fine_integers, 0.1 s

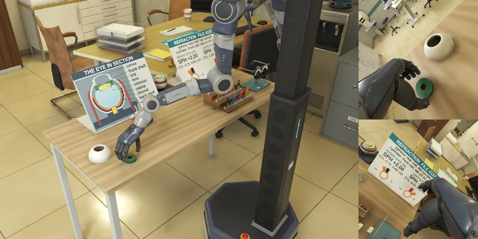R 349 -348 348, 0 0 -100, 100 0 0, 96, tips 15 -12 123, 21 106 124, 4 106 125, -13 107 122, -28 104 102. L 314 555 35, 0 0 -100, -27 -96 0, 64, tips 15 -7 125, 21 -86 125, 4 -86 126, -12 -87 122, -27 -89 109. Base. Camera -599 1264 891, 56 -64 -52, -76 -65 -2
34857,-34811,34838,-22200,-22194,10,9600,1494,-1202,12307,2112,10563,12425,394,10632,12533,-1255,10667,12163,-2816,10435,10223,31442,55548,3518,-31102,4228,67,6375,1520,-729,12452,2146,-8582,12524,382,-8627,12567,-1223,-8657,12163,-2716,-8910,10900,0,0,0

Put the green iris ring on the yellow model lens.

34872,-34787,34840,-22206,-22198,-1,9600,1492,-1200,12307,2113,10562,12425,393,10631,12533,-1256,10666,12164,-2816,10434,10224,31428,55536,2178,-31110,4213,69,6337,1527,-675,12450,2142,-8575,12520,385,-8641,12569,-1220,-8672,12164,-2710,-8926,10895,-18,16,1
